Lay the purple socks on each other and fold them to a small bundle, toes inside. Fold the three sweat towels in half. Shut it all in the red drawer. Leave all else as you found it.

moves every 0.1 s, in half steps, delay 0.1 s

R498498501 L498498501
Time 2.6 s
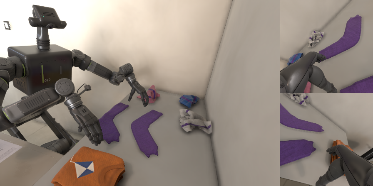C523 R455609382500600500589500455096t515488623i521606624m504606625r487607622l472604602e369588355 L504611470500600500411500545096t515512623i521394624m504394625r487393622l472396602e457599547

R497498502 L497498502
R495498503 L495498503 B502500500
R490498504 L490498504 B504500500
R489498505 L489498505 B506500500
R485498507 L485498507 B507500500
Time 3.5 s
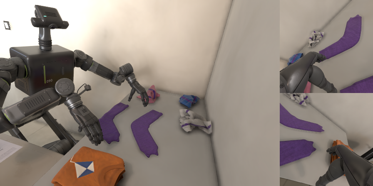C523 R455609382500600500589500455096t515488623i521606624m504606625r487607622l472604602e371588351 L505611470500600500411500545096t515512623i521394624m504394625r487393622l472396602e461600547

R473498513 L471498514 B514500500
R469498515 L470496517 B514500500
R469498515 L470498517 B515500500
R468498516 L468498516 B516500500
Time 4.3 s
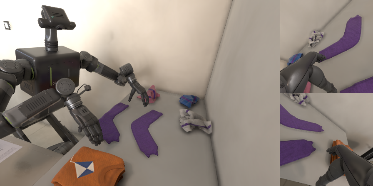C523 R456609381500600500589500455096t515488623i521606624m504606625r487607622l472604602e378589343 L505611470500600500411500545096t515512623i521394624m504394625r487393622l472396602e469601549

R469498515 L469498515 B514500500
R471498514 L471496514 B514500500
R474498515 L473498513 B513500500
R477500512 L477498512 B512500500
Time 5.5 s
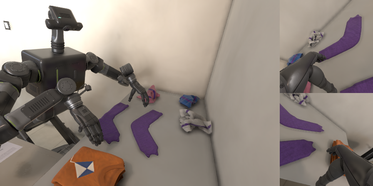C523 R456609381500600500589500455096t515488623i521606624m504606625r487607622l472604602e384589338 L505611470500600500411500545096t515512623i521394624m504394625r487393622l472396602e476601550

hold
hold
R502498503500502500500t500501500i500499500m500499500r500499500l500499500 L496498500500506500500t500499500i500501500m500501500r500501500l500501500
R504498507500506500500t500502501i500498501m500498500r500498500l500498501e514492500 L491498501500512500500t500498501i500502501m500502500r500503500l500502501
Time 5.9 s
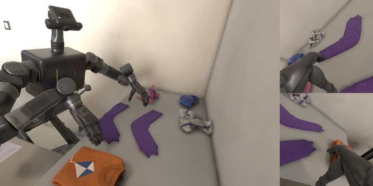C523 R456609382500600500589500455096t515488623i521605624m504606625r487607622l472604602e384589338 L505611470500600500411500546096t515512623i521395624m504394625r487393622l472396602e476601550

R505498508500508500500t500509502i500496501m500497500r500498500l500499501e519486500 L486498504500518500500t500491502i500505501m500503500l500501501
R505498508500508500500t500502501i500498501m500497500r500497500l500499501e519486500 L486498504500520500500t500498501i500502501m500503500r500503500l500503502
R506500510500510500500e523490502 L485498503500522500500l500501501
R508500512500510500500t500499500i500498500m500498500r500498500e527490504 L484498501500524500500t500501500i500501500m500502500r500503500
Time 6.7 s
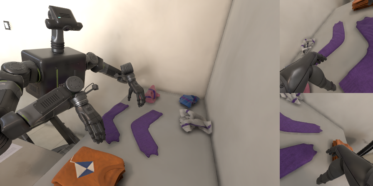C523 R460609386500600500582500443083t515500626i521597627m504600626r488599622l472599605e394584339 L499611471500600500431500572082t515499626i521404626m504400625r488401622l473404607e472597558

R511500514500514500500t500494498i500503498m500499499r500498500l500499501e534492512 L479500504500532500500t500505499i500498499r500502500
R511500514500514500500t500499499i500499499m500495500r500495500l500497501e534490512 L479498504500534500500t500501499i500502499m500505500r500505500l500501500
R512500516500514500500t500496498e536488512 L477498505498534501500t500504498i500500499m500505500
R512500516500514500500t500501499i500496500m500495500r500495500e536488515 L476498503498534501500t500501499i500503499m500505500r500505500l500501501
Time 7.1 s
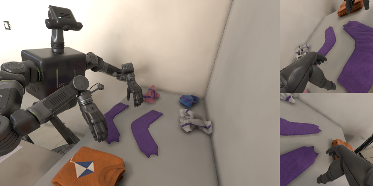C523 R462610389500600500576500435083t515498625i521596625m504595625r488595622l472595607e401582342 L495611472500600500449500586081t515501625i521405626m504405625r488406621l473405607e470595563

R512498516500516500500t500503499i500495500m500496500l500498501e536490515 L478498502500534500500t500498499i500504500m500504500l500502501
R512498516500516500500t500504500m500495500r500495500l500496502e535488518 L478498502500536500500t500496500i500505500m500505500r500505500l500504502
R512500516500516500500t500505500i500496500m500495500e534486516 L476498503500536500500t500496500i500505500
R514500515499516498500t500506500i500496500m500495500r500495500l500495502e533482514 L476496503500536500500t500495500i500505500m500505500r500505500l500505502
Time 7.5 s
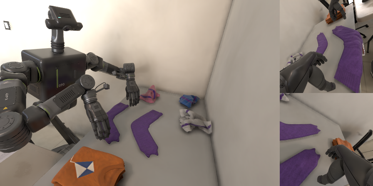C523 R465610392500600500568500427074t515502624i521591625m504590625r488590622l472592608e408580345 L491611473500600500471500596073t515499625i521410625m504410625r488411621l472408608e468593565

R512500516500514500500i500495500m500496500e533476514 L476498503500536500500i500504500
R512500516500514500500t500505500i500496500m500495500r500496500l500495501e532470513 L478498502500536500500t500496500i500505500m500505500r500504500l500504500
R512500516500514500500t500505500i500496500r500497500e530466514 L476498503500534500500t500496500l500503500
R511500514500514500500t500509500i500496500r500496500l500496500e529470515 L476498503500534500500t500495500i500505500m500505500r500504500l500503500
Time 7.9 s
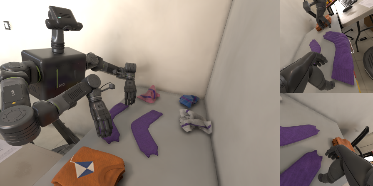C523 R468611395500600500560500420063t515508624i521586625m504584625r488585622l472586610e414574348 L487611473500600500495500600063t515494624i521416625m504415625r488415621l473414609e468593566

R513498513500514500500t501522497i500489499m500494499e527472516 L479498504500532500500i500503500m500503500l500502500
R511498514500514500500t500503500i500497500m500496500r500496500l500498499e527474516 L481498503501532502500t500496500i500504500m500504500r500504500l500504500
R510498512500514500500t500503500i500497500l500498500e524476515 L481498503501530502500t500496500
R509500511500514500500t499494501i500499500m500499500l500499500e521480515 L479498501500528500500t500493500i500504500r500504500l500503500
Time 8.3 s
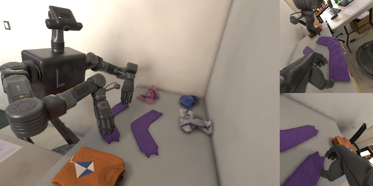C523 R471611398500600500552500415047t515518624i521580625m504580625r488581622l472583609e420569351 L483611474500600500518500598054t515489624i521420625m504420625r488419621l473418609e469593565

R509498511502512499500t500501500r500497500l500497500e520482516 L481498500500526500500t501480497i500511499m500505499
R506500510499510498500t500509499i500495500m500498500r500496500l500496500e517484515 L482498502500526500500t500497500i500503500m500503500r500503500l500503500
R506500510500508500500t500501500i500499500m500500501e516486514 L484498501500524500500t500496500i500503500m500503500
R508498509500508500500t501509499i500494500m500497500r500497500l500498500e516488514 L485498503500520500500t499506501i500498500r500502500l500501500
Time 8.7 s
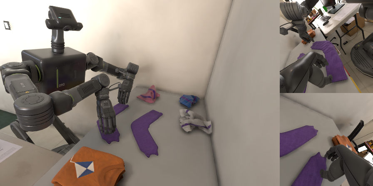C523 R473611400500600500546500411040t515522624i521576625m504579625r488577622l472579609e423566354 L480611475500600500535500594040t516480624i521426625m504423625r488422622l473421609e470594563

R507498507500508500500t500496501i500499500m500497500e513490513 L487498501500518500500i500499500m500501500r500502500l500501500
R504498507500508500500e512490511 L488498500500516500500
Lt500501500
R498500501 L494498499500504500500
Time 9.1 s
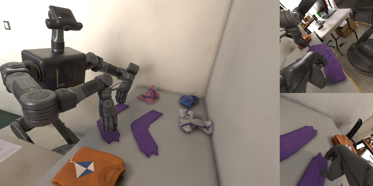C523 R474611401499600500541500409041t515519625i521575625m504576625r488576622l472578609e426564356 L478611475500600500544500590042t515482624i521425625m504424625r488424622l472422609e471595561

hold
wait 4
R496498498 L496496500
R494496499
hold
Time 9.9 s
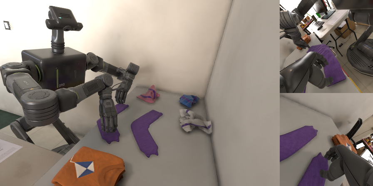C523 R474611401499600500541500409042t515519625i521575625m504576625r488576622l472578609e425564356 L478611475500600500545501589042t515482624i521425625m504424625r488424622l472422609e471595561

hold
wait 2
R500500500e500492500 L499500498
R500502500e500486500 L497502499
R497504499e500484500 L497504499
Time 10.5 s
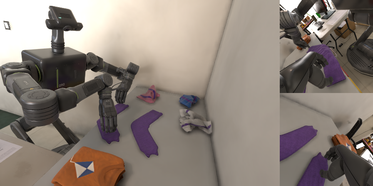C523 R474611401499600500541500409042t515519625i521575625m504576625r488576622l472578609e425563356 L478611475500600500545500589042t515482624i521425625m504424625r488424622l472422609e471595562

R497506499e500486500 L497506499
R497506499e500486500 L499506498
R499506498e503486501 L498506497
R497506499e503486501 L497506499
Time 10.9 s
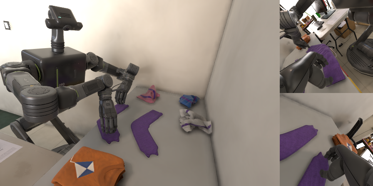C523 R474613401499600500541500409042t515519625i521575625m504576625r488576622l472578609e426560356 L478613475500600500545500589042t515482624i521425625m504424625r488424622l472422609e470595562

R498508501e501486502 L497508499
R498506501e502484503 L497506499
R497508499e502486503 L497508499
R497510499e501488502 L497510499
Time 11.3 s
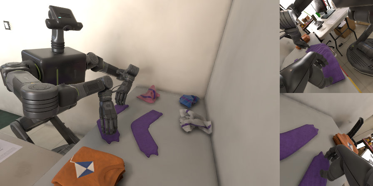C523 R474615402499600500541500409042t515519625i521575625m504576625r488576622l472578609e426557357 L477615475500600500545501589042t515482624i521425625m504424625r488424622l472422609e470596562

R500508500e502486503 L499510498
R499510498e502488503 L497510499
R499510498e502488503 L497510499
R497508499e502486503 L499508498
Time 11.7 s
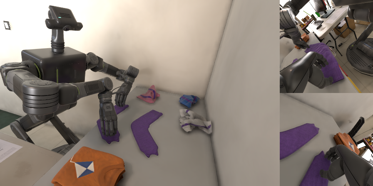C523 R475617402499600500541500409042t515519625i521575625m504576625r488576622l472578609e426554358 L477617475500600500545501589042t515482624i521425625m504424625r488424622l472422609e469597563

R498508501e503486505 L499508498
R497508499e503488505 L497508499
R499508498e503486505 L498508501
R497508499e503486505 L498508501
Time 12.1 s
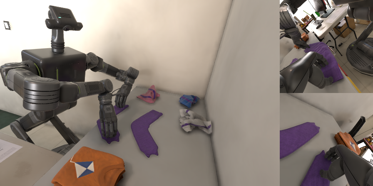C523 R475619402499600500541500409042t515519625i521575625m504576625r488576622l472578609e427552358 L478619475500600500545501589042t515482624i521425625m504424625r488424622l472422609e468597563

R498506501e504488507 L499506498
R498506501e503494505 L499506498
R497506499 L497506499
R497498499 L497498499
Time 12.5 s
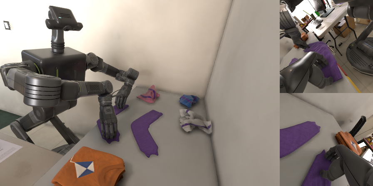C523 R475620402500600500541500409042t515519625i521575625m504576625r488576622l472578609e428550359 L478620475500600500545501589042t515482624i521425625m504424625r488424622l472422609e467598563

hold
Ri500501500 L499498498
hold
Rt500499499 Lt500499500
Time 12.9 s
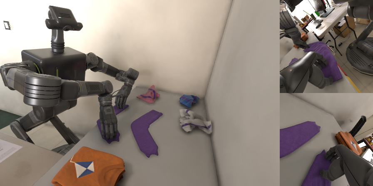C523 R475620402499600500541500409042t515519624i521576625m504576625r488576622l472578609e428550359 L478620475500600500545500589042t515482624i521425625m504424625r488424622l472422609e468598563

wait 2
Rt500499500 Lt499500500
hold
R499500498 L497500499
R499504498 L497502499
R499506498i500500501
R497506499t500500501 L499504498
Rt500501501 Lt500500501
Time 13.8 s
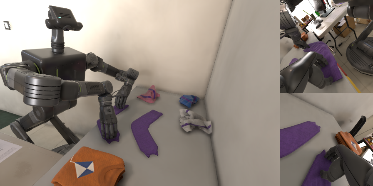C523 R475620402500600500541500409042t515518624i521575625m504575625r488576622l472578609e428550359 L478620475500600500545500589042t514482624i521425625m504424625r488424622l472422609e468598563

Ri501501500
R497506499m499500501
Rt500503500i501498500m500498501r500498500l500498500 Lt500497500i500501500m500502500r500502500l500501500
R499504498t501506499i500496499m500499500r500493500l500493500 Lt501492499i500503500r500506500l500506500
R497504499500500500500t501517496i499490498m500496498 Lt502478495i500510499m500505499
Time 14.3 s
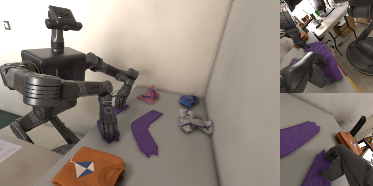C523 R475620402500600500541500409041t515519625i521574626m504575626r488575622l472577609e428550359 L478620475500600500545500589041t515481625i521425625m504425625r488425622l472422609e468598563

Rt502527493i499485497m500493498r500494500l500494500 L499502498500500500500t503466489i500517496m500508498l500505500
R497504499t502526492i499486497m500493498 L497502499t503466487i500518495m500510497r500503500l500504500
Rt503525490i500485496m500491498r500497500l500496500 Lt502480492i500514496m500509498r500505500l500505500
R497502499t501510497i500491498m500494500r500495500l501495500 L497500499t500498500i500506499m500505500r500506500l500506500
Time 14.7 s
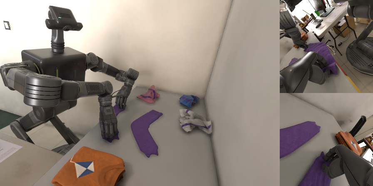C523 R475621402500600500541500409004t517545618i520560623m504567623r488568622l472570609e428550359 L478621475500600500545500589001t517452617i521438623m504434623r488431622l472429609e468598563

Rt500499502i500496500m500497501r500495500l501494500 L497500499t499505503i499503500m500501501r500505500l500505500
R497504499t499494503i500498500r500495500l500495500 L497502499t499508505i499502501m500499502r500505500l500505500
Rt499493503i500498500m500500501r500495500l500495500 Lt499509505i500500501
Rt499493503i500501501l500496500 L500504500t499508503r500503500l500503500
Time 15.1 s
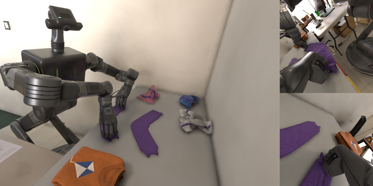C523 R475621402500600499541499409002t516543620i521558623m504563623r488562622l472564609e428550359 L477621475500600500545500589004t516457620i520439624m504437624r488437622l472435609e467598563

Rt500493503i500502502 Lt500505502m500500501r500503500l500503500
Rt500494502m500501501 Lt500504501i500499501
Rt500494502i500504501m500502501r500501500l500502500 L498504501t500505501i500498501m500499501r499500500l500499500
Rt499491502i501507501m500503501r500505500l500506500 Lt500508502i500495501m500497501r500495500l500495500
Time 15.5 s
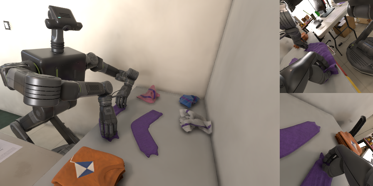C523 R475621402500600499541499409008t516537622i520558624m504563624r488559622l473561609e428550359 L478621475500600499545501589009t516462622i521439624m504437624r488440622l472439609e467598563

Rt499490502i501509501m500504501r500508500l500508500 L500504500t500511502i500494501m500496501r500492500l500492500
Rt499489502i501509502m500505502r500507500l500507500 Li500493501m500496501r500493500
Rt500489502i500508502 L499504498t499510501i500493501m500496501
R497504499t500488502i500508502m500504502 Lt499509501m499496501
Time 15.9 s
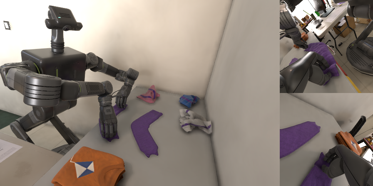C523 R475621402500600499541499409016t515533623i521563624m504565624r488567622l472569609e428550359 L478621475500600499545500589019t515469624i521435625m504434625r488433622l472431609e467598563

Rt500488502m500505501 L497504499t499509501i500495501
Rt500494502i500504501m500501501r500498500l500498500 Lt500502501i500498501m500500501r500502500l501502500
Rt500505500i500498500m500499500r500493500l500493500 L499502498t501495499i500501500m500501500r500505500l501504500
Rt501515496i500493498m500496499 Lt502478494i500510498m501505499
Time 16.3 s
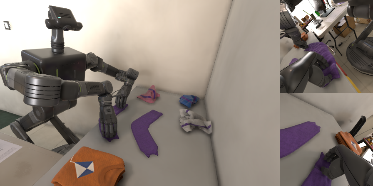C523 R475620402500600500541499409022t515529624i521565625m504566625r488567622l472569609e428550359 L478620475500600500545500589026t515474624i521433625m504433625r487433622l472432609e468598563

Rt502524492i500488497m500494498 L499504498t504464485i500518494m500510496l500503500
R498504497t503523491i500488496m500493498l500498500 Lt505464483i499520493m500511496r500502500
Rt503524488i499487495m500492498r500499500 Li499515494m500509497r500503500l500503500
R497502499t503519491i499488496r500498500l500498500 L498502501t503479489r500503500l500503500
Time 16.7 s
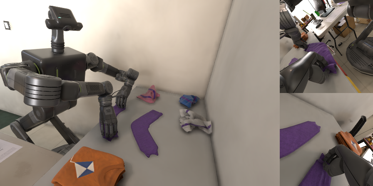C523 R475621402500600500541500409000t516544620i521558623m504560623r488561622l472562609e428550359 L478621475500600500545500589000t516453618i521440623m504441622r487438622l473435609e468598563

Rt502514494i499490497m500497499r500497500l500498500 Lt503482491i500515495r500503500l500504500
R497504499t501510496i500491498m500498500r500497500l500497500 Lt503486494i500514496m501505499r500503500l500503500
R496506498t501504499i500494499m500499501r500497500l500497500 Lt502492497i500511497m500504499r500503500l500503500
Rt500500501i500496500m500500501 L497504499t501498500i500508498m500502500r500503500
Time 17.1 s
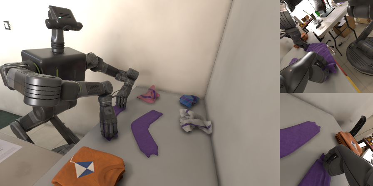C523 R475621402500600499541499409000t516544621i521558624m504558623r488558622l472560609e428550359 L478621475500600499545501589000t516453619i521440624m504441623r487441622l473440609e467598563

Rt500499501i500498500r500498500l500498500 Lt500502502i500505499m500502501l500502500
R497506499t500499501
R497504499t500498501i500499500m500501501r499500500 L497504499t501494498i500508497m500503499r500501500
Rt499495502i500501501r500502500l500502500 Lt502489496i500510497m500504499r500502500l500502500
Rt500499501r500499500l500499500 Lt503478489i499516494m500507497
R496506500t501513495i500494498m500497499 L498502501t504472484i499520492m501509496
Rt503525489i500487495m500494498 Lt504473484
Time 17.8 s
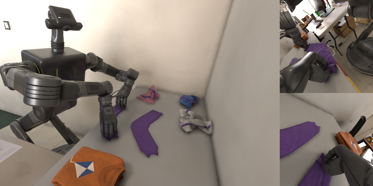C523 R475621402500600499541499409002t515541623i521557625m504558624r488556622l472558609e428550359 L478621475500600499545501589000t516455621i521441625m504443624r487445622l472443609e467598563

R497504499t504527486i499485494m500493497r500498500l501498500 Lt505472484m501509496r500501500l500501500
R497504499t505533481i499481491m501491496 Lt505472483i498522491m500510496
Rt505533480i498480491m501491496 Lt504471482r500502500l500501500
Rt505533479i498479490r500499500l500499500 Li498523490m500511495l500501500
